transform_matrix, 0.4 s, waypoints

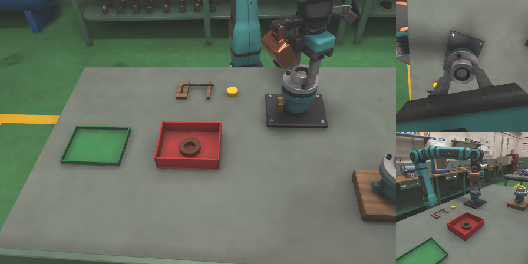R 475 152 130, 0 0 -100, 83 56 0, 52. Camera 1178 55 662, -67 -16 -73, -16 98 -7
matrix: -0.560 0.828 0.000 0.475 0.828 0.560 -0.003 0.152 -0.002 -0.002 -1.000 0.130; gripper: 0.052

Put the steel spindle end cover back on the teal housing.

matrix: -0.560 0.829 0.000 0.475 0.829 0.560 -0.002 0.152 -0.002 -0.001 -1.000 0.115; gripper: 0.041
